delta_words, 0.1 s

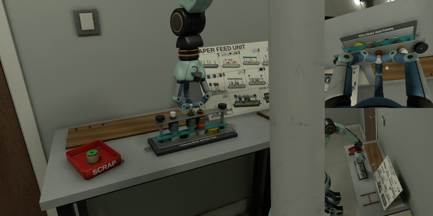R 72 243 670, 1 100 0, -93 1 38, 12, tips 0 -14 132, 12 7 132, -12 7 132. Base. Camera 357, -2 34 94, 100 7 0

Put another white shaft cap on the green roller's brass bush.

R right 0 close 12t500507496i491495493m510494493 B500500500
